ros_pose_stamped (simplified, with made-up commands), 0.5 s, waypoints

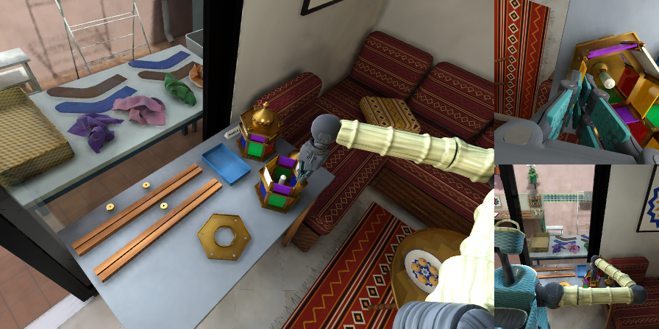R 529 -522 203, -1 0 -100, 99 12 -1, 2. Base. Camera 278 83 948, 42 -48 -77, -63 -76 13
pose: {position: {x: 0.5288, y: -0.5224, z: 0.2029}, orientation: {x: -0.664, y: -0.747, z: 0.002, w: 0.003}}
gripper: {position: 0.0020}
base: {forward: 0.0000, left: 0.0000, turn_left: 0.000}

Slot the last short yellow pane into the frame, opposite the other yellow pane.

pose: {position: {x: 0.5290, y: -0.5219, z: 0.1910}, orientation: {x: -0.664, y: -0.747, z: 0.002, w: 0.002}}
gripper: {position: 0.0000}
